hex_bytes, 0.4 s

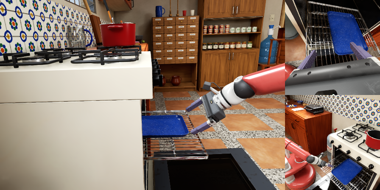R 182 318 720, -71 64 30, 3 -40 92, 110. Camera 968, -1 28 96, 100 4 0

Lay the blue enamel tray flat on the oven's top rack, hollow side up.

7D4802791800800800000
